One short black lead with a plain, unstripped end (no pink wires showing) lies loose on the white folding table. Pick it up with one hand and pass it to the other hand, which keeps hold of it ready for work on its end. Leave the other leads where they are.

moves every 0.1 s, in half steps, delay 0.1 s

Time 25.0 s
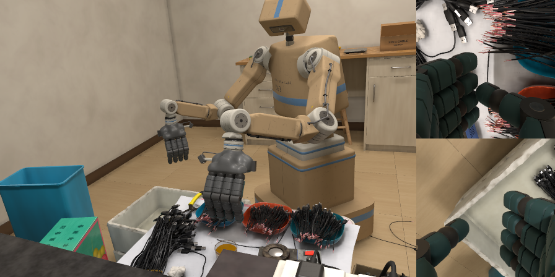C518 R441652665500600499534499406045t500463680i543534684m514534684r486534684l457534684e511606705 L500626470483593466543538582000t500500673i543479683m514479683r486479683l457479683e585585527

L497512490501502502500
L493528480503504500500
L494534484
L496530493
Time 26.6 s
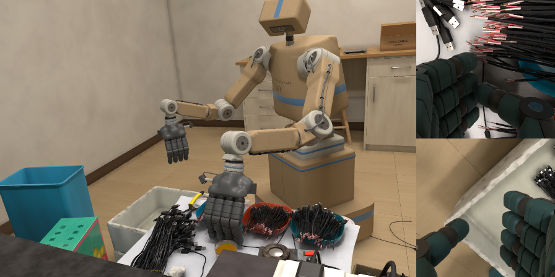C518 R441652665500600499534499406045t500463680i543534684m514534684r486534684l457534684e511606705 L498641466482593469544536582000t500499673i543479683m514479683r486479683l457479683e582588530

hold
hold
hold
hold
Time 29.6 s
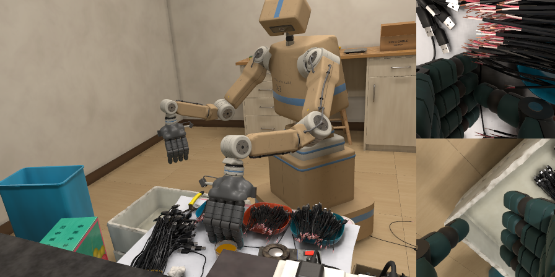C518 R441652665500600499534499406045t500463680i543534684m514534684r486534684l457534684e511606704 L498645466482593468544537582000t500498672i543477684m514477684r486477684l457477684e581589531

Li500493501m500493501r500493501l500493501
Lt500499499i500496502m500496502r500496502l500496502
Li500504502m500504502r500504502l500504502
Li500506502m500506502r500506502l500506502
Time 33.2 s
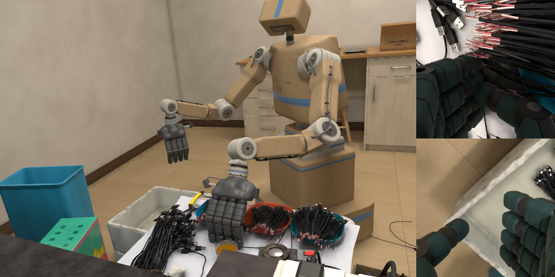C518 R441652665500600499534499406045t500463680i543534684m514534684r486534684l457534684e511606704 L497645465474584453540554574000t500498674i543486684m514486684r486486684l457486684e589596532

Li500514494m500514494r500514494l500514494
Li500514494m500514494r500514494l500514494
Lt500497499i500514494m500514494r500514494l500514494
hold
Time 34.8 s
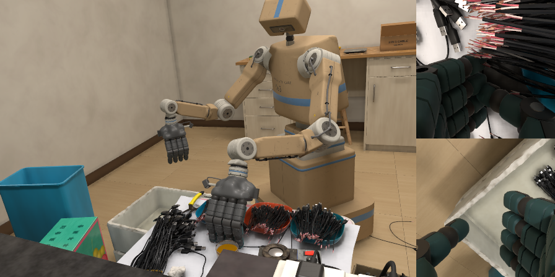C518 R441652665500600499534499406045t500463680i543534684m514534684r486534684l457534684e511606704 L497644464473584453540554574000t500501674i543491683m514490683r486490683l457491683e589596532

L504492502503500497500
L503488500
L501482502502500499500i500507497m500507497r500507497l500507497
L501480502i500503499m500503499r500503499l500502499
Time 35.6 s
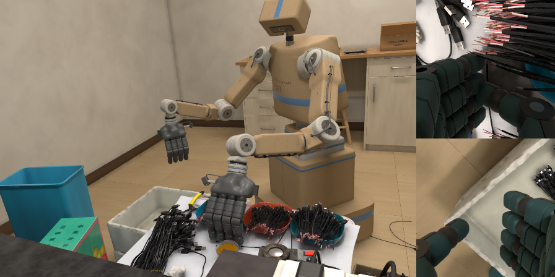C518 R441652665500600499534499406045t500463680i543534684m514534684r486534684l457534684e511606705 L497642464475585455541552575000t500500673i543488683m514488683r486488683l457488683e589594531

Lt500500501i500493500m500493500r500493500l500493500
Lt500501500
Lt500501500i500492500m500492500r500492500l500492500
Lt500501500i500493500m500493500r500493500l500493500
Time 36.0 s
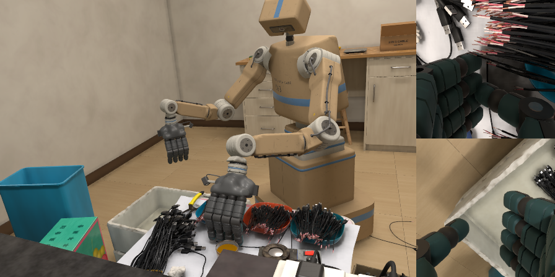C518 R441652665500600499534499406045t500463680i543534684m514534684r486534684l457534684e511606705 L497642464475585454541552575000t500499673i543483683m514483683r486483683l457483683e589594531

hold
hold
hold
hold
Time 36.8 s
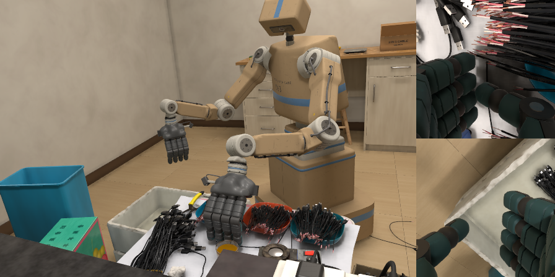C518 R441652665500600499534499406045t500463680i543534684m514534684r486534684l457534684e511606705 L498642464476586455540551576000t500500673i543476683m514476683r486476683l457476683e588594531

L507504505506494498500
L504502502503496497500
L503502503
L503500500502500499500
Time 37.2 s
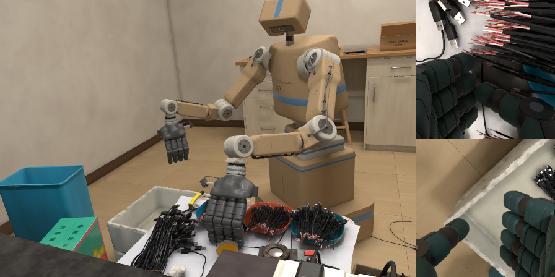C518 R441652665500600499534499406045t500463680i543534684m514534684r486534684l457534684e511606705 L498644465480589458538546580000t500500673i543476683m514476683r486476683l457476683e585593531

L502500499
L500500497
Lt500501500
L500498500t500502501
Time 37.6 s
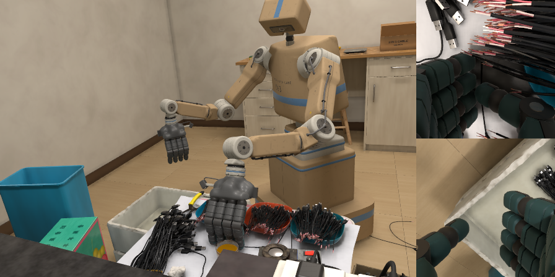C518 R441652665500600499534499406045t500463680i543534684m514534684r486534684l457534684e511606705 L498645464480589459539545580000t500499673i543476683m514476683r486476683l457476683e584592531

Lt500503502
Lt500504502
Lt500505503
hold
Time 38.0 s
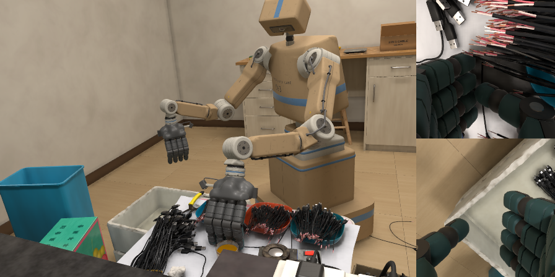C518 R441652665500600499534499406045t500463680i543534684m514534684r486534684l457534684e511606705 L498645464480589459539545580000t500500673i543476683m514476683r486476683l457476683e584592532

Lt500505504
hold
hold
hold
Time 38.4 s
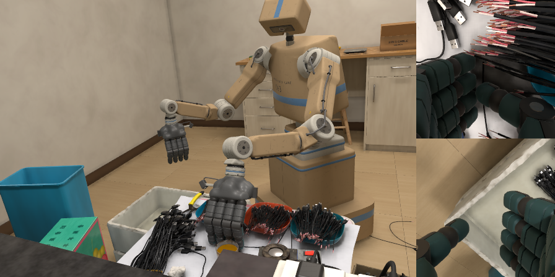C518 R441652665500600499534499406045t500463680i543534684m514534684r486534684l457534684e511606705 L498644464480589459539546580000t500501674i543476683m514476683r486476683l457476683e584592531

Lt500502501i500508500m500508500r500508500l500508500
Lt500502500
Lt500502499
Lt500502499
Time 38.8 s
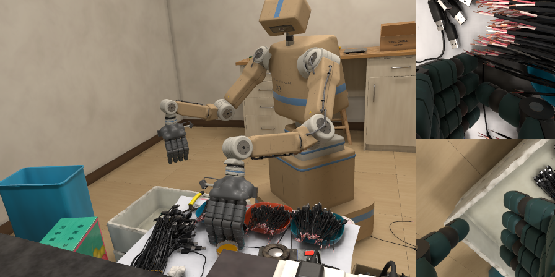C518 R441652665500600499534499406045t500463680i543534684m514534684r486534684l457534684e511606704 L498644464480589459539546580000t500500674i543482684m514482684r486482684l457482684e584592531

hold
hold
Lt500502502
Lt500502503
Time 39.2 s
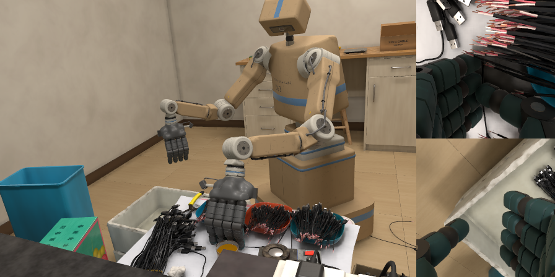C518 R441652665500600499534499406045t500463680i543534684m514534684r486534684l457534684e511606705 L498645464480589459539546580000t500500672i543484684m514484684r486484684l457484684e584592531

Lt500501504
Lt500501504
hold
Lt500502503
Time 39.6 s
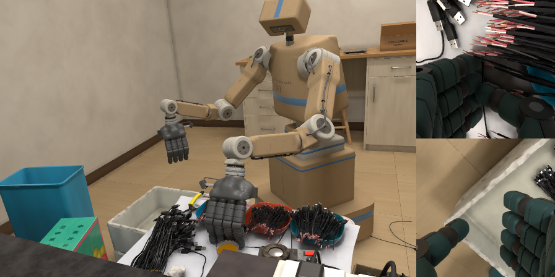C518 R441652665500600499534499406045t500463680i543534684m514534684r486534684l457534684e511606705 L498644464480589459539546580000t500500674i543484684m514484684r486484684l457484684e584592531

Lt500504502i500505500m500505500r500505500l500505500
Lt500503500
Lt500504499
Lt500503499
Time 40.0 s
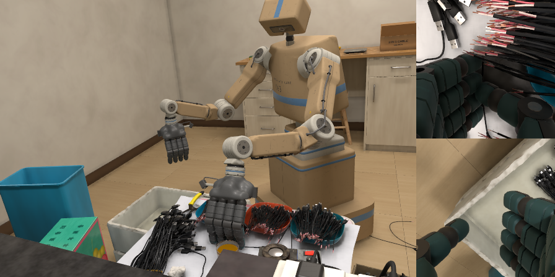C518 R441652665500600499534499406045t500463680i543534684m514534684r486534684l457534684e511606704 L498644464480589459539546580000t500500674i543485684m514485684r486485684l457485684e584592531

hold
Li500504499m500504499r500504499l500504499
Lt500502500i500506498m500506498r500506498l500506498
Li500507497m500507497r500507497l500507497
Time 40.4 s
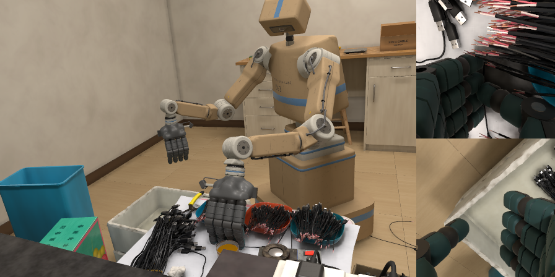C518 R441652665500600499534499406045t500463680i543534684m514534684r486534684l457534684e511606704 L498644464480589459539546580000t500502673i543488684m514488684r486488684l457488684e584592531

Li500507497m500507497r500507497l500507497
hold
Li500504498m500505498r500505498l500504498
hold
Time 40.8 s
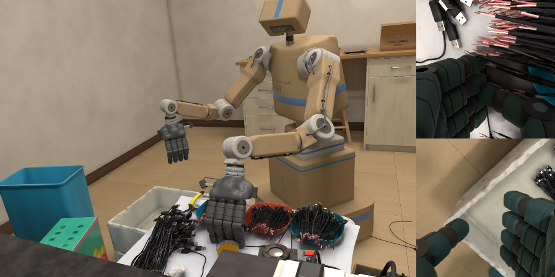C518 R441652665500600499534499406045t500463680i543534684m514534684r486534684l457534684e511606705 L498644464480589459539546580000t500504673i543490683m514490683r486490683l457490683e584592531

hold
L504498502
L504494502
L503490503i500498501m500498501r500498501l500498501
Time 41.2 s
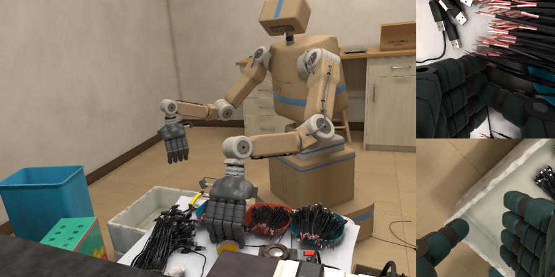C518 R441652665500600499534499406045t500463680i543534684m514534684r486534684l457534684e511606705 L498644464480589459539546580000t500504673i543491683m514491683r486491683l457491683e584592531

L503486503
L501482502
L501484502
L501488502
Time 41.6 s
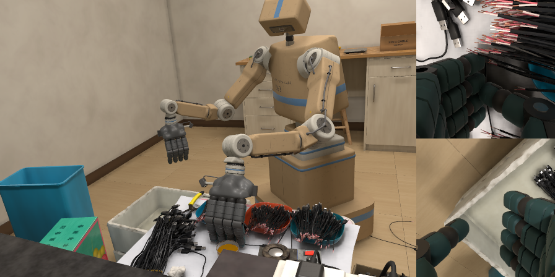C518 R441652665500600499534499406045t500463680i543534684m514534684r486534684l457534684e511606705 L498642464480589459538545580000t500504673i543489684m514489684r486489684l457489684e584591531

hold
hold
hold
L500482500
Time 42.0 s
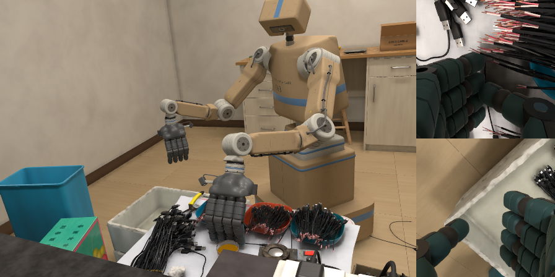C518 R441652665500600499534499406045t500463680i543534684m514534684r486534684l457534684e511606705 L498641464480589459539545580000t500504673i543489684m514489684r486489684l457489684e584591531

L499468496
L496460493
L498462491
L495458488
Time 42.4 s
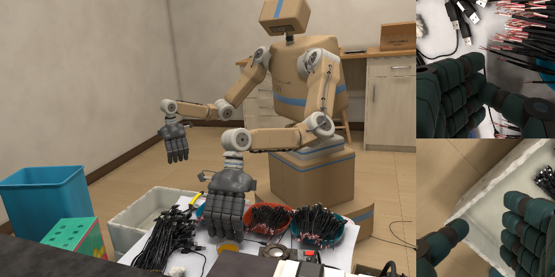C518 R441652665500600499534499406045t500463680i543534684m514534684r486534684l457534684e511606705 L497637463480589459538546580000t500504673i543489684m514489684r486489684l457489684e583589530

L495454488
L498448491
L500442494
L499434498
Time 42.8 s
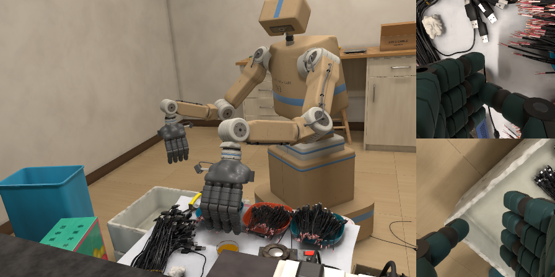C518 R440652665500600499534499406045t500463680i543534684m514534684r486534684l457534684e511606705 L496628460480589459539545580000t500504673i543489684m514489684r486489684l457489684e581584528

L501428502
L501428502
L501430502
L503438500
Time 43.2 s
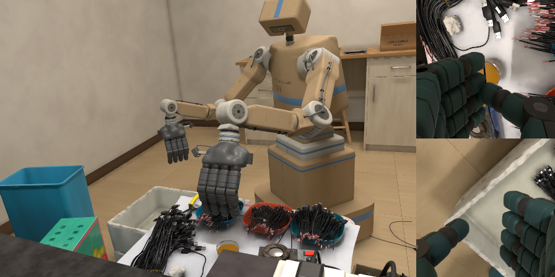C518 R441652665500600499534499406045t500463680i543534684m514534684r486534684l457534684e511606705 L496613460480589459539546580000t500504673i543489684m514489684r486489684l457489684e579578525

L501452502
L501472502
L501488502
hold
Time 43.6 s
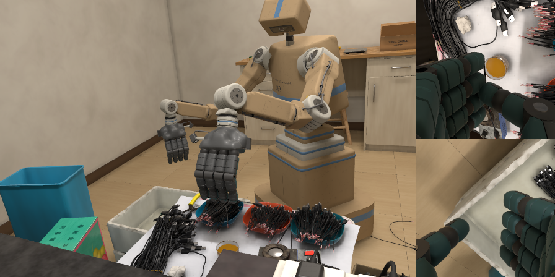C518 R441652665500600499534499406045t500463680i543534684m514534684r486534684l457534684e511606705 L496604459480589459539545580000t500504673i543489684m514489684r486489684l457489684e578573524

hold
R507496489497508497500t500502500i500497500m500497500r500497500l500497500 L507490515498504501500
R512496477494514492500i500499500m500499500r500499500l500499500 L510484528498510501500
R519494463488522489500t500509498i500496499m500496499r500496499l500496499 L512480539501516502500
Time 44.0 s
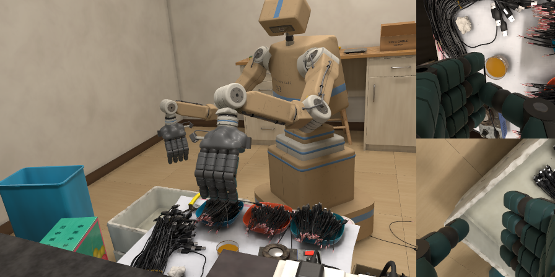C518 R441652664501600499531498405044t500463680i543533684m514533684r486533684l457533684e511606704 L496603460479589459539546580000t500504673i543488684m514488684r486488684l457488684e579573523

R522494455486528486500t500501500i500499500m500499500r500499500l500499500 L513476549501520502500
R524492451484530484500t500506499i500497500m500497500r500497500l500497500 L518472558501522502500
R527490451486530483500t500499501i500499501m500499501r500499501l500499501 L520470564501524502500
R527490451487528482500t500504500i500499500m500499500r500499500l500499500 L520468567501528502500
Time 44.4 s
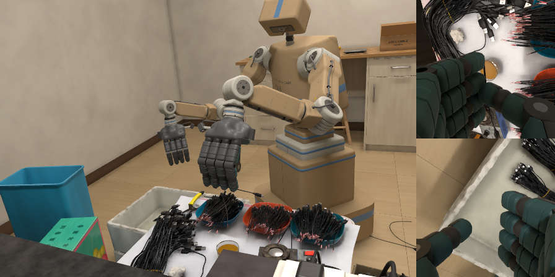C518 R445651654510599488512487402038t500467680i543531683m514531683r486531683l457531683e510604702 L499599471473589462550546573000t500504673i543488684m514488684r486488684l457488684e588575520

R525488453487528482500t500499501 L520468570503528500500
R527486454489528481500 L520468570503528500500
R527484454490528479500 L520468570503528500500
R527482454490528479500 L521468569503528500500
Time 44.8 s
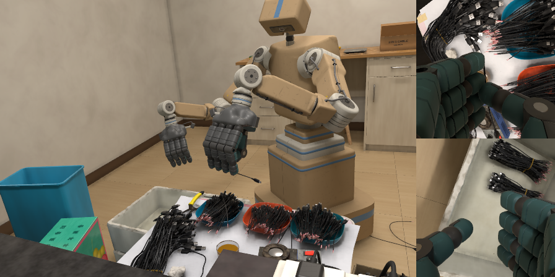C518 R451649643520595477487479403036t500468680i543530683m514530683r486530683l457530683e509603699 L502593485465588469563547561000t500504673i543488684m514488684r486488684l457488684e599572517

R526480457491528476500t500499500 L520466570503528500500
R528480458492528475500 L520466570503528500500
R528478458493526477500 L520466570503528500500
R528474458495524475500 L521468569503530500500
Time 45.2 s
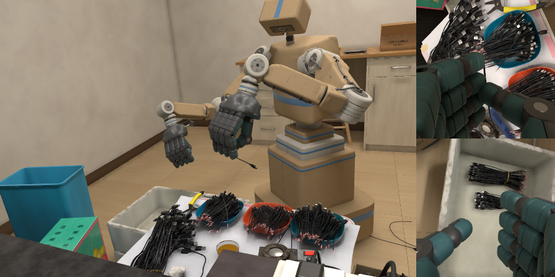C518 R457645633531589466463478410037t500467680i543530683m514530683r486530683l457530683e508601696 L506587501459588477575547547000t500504673i543488684m514488684r486488684l457488684e608565514

R528472458495524473500 L520466570503530503500
R527472461495524473500 L520466570503528503500
R527472464497524471500 L521466569501528502500
R527470464500524472500 L521466569503528500500
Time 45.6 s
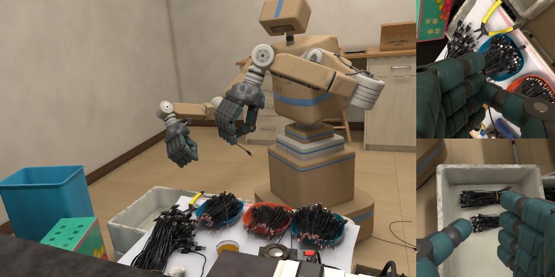C518 R463640623541581457443486419037t500467680i543530683m514530683r486530683l457530683e507600693 L510581516454588487583547531000t500504673i543488684m514488684r486488684l457488684e616554511

R527468464500522472500 L521466569503528500500
R527468467498520470500 L521466569501528502500
R525466468500520469500 L521466569501530502500
R525464468503518469500 L521466569501530502500
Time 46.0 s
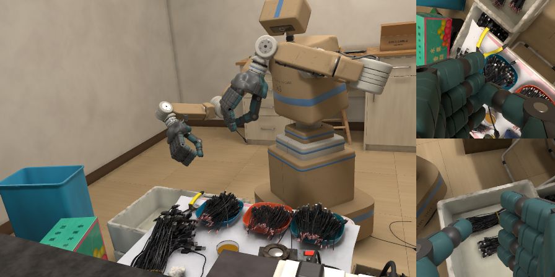C518 R469634615550570450429500430037t500467680i543530683m514530683r486530683l457530683e507598690 L514575531453588497587547513000t500504673i543488684m514488684r486488684l457488684e621543511

R527462470503518469500 L520466567503528503500
R525462471504518468500 L521466569503528503500
R525462474504516468500 L521466569501528502500
R522460474504514468500 L518466568503528500500
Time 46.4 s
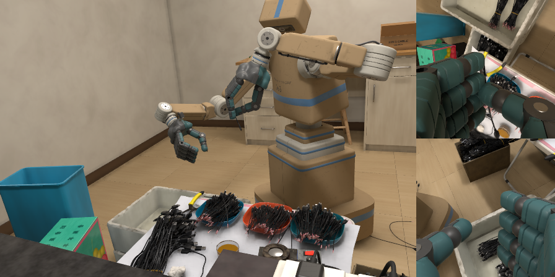C518 R474626607558559444422521441037t500467680i543530683m514530683r486530683l457530683e507596688 L518569546452587508587548494000t500504673i543488684m514488684r486488684l457488684e624534512

R522460474506514466500 L518468568503530500500
R523458475506514466500 L520468570501530502500
R523458478506512466500 L520468570503528503500
R520458480507510465500 L520468570503528503500
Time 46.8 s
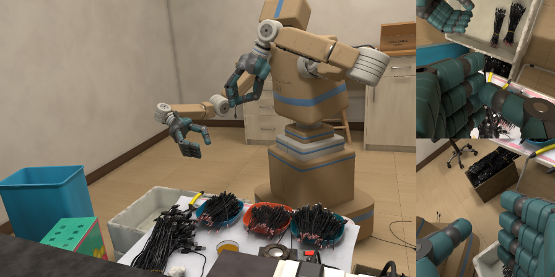C518 R479618601565546440425544451037t500467680i543530683m514530683r486530683l457530683e506595685 L521562561455587518584549476000t500504673i543488684m514488684r486488684l457488684e617538511

R520458480509508467500 L518470571501528502500
R519456482509508467500 L517470567500528500500
R518456485510508465500 L516472562502526499500
R518456485510506465500 L514476554503520500500
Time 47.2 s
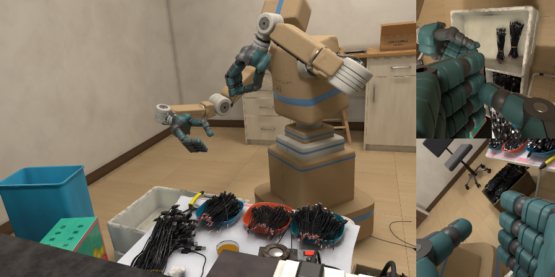C518 R483609596572532438436565460037t500467680i543530683m514530683r486530683l457530683e506593682 L525556575458586528576550459000t500504673i543488684m514488684r486488684l457488684e602545512

R518456485510504465500 L512480542501516502500
R518454487510504465500 L509484532501514502500
R515454490510502465500 L507488523500510500500
R515456490510502465500
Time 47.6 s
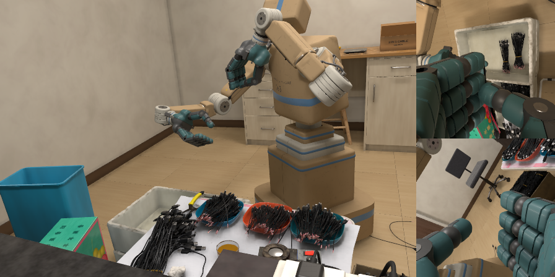C518 R487599592576518438454583468037t500467680i543530683m514530683r486530683l457530683e506591680 L527552585462586534570551450000t500504673i543488684m514488684r486488684l457488684e590549514

R515454490511500467500
R514454491513498466500 L503496503
R512452493513498466500 L503496503
R510454494513496466500
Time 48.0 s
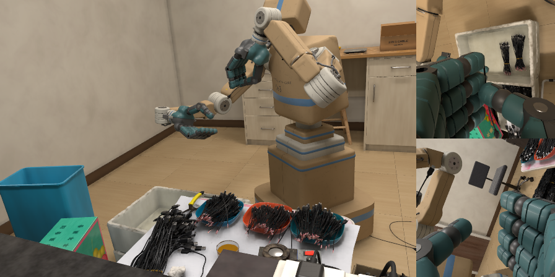C518 R489590590579503439478595477037t500467680i543530683m514530683r486530683l457530683e506589677 L528552586463586534569551449000t500504673i543488684m514488684r486488684l457488684e587550515

R512454495511496467500
R510452497511494467500
R512452498513494466500
R513450497514492467500
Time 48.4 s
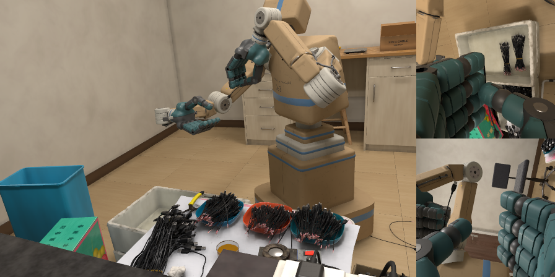C518 R491580588580489441504599487037t500467680i543530683m514530683r486530683l457530683e506588675 L528552586463586534569551449000t500504673i543488684m514488684r486488684l457488684e587550515

R516452497513492468500
R524450491511492473500
R532456486508494478500
R540462479506496485500
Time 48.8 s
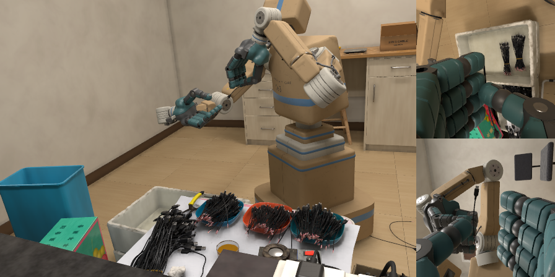C518 R494570586580476444528596499037t500467680i543530683m514530683r486530683l457530683e508589673 L528552586463586534569551449000t500504673i543488684m514488684r486488684l457488684e587550515

R545472475502498490500
R546476471
R545480473
R540482477
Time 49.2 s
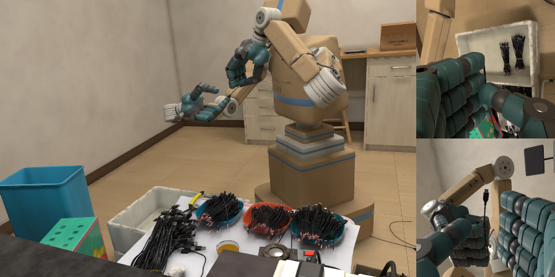C518 R504563579579471445536593502037t500467680i543530683m514530683r486530683l457530683e515594668 L528552586463586535569551449000t500504673i543488684m514488684r486488684l457488684e586550515

R534484482
R521490490
hold
hold
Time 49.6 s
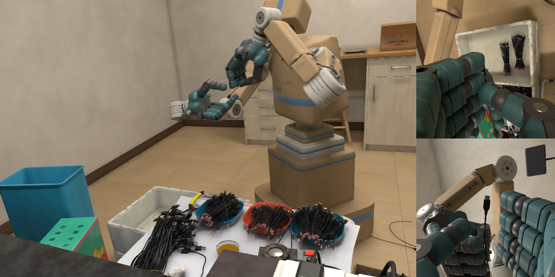C518 R509561575579471445535593502037t500467680i543530683m514530683r486530683l457530683e518596666 L528552586463586535569551449000t500504673i543488684m514488684r486488684l457488684e586550515

hold
hold
R508496501t500505500i500495500m500495500r500495500l500495500
R513494497
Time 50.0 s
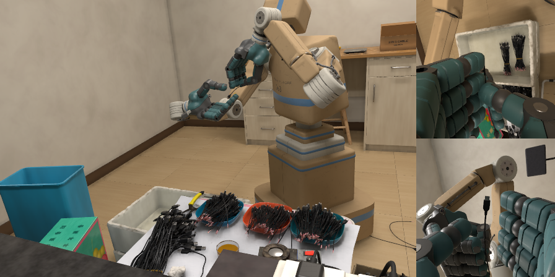C518 R509561576579471445535593502037t500467680i543530683m514530683r486530683l457530683e518596666 L528552586463586535569551449000t500504673i543488684m514488684r486488684l457488684e586550515

R515492493t500505500
R515492493t500505500i500496500m500496500r500496500l500496500
R515492496t500505500i500496500m500496500r500496500l500496500
R513494497t500505500i500496500m500496500r500496500l500496500
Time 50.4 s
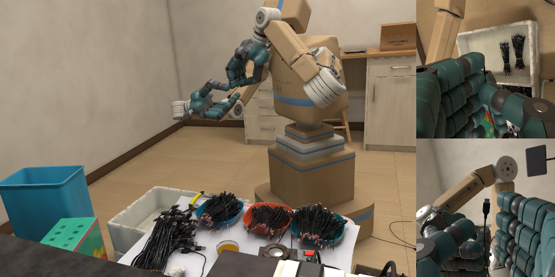C518 R512560574579471445535594502027t500472680i543524683m514524683r486524683l457524683e520596665 L528552586463586534569551449000t500504673i543488684m514488684r486488684l457488684e586550515

R509494498t500505500i500496500m500496500r500496500l500496500
Rt500505500i500496500m500496500r500496500l500496500
R503496503t500505500i500496500m500496500r500496500l500496500
Rt500505500i500496500m500496500r500496500l500496500
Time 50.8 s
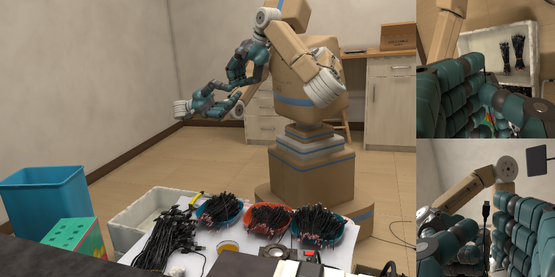C518 R513560573579471445535593502017t500477680i543520683m514520683r486520683l457520683e521597664 L528552586463586535569551449000t500504673i543488684m514488684r486488684l457488684e586551515

Rt500505500i500496500m500496500r500496500l500496500
Rt500505500i500496500m500496500r500496500l500496500
Rt500505500i500496500m500496500r500496500l500496500
R503496503t500505500i500496500m500496500r500496500l500496500
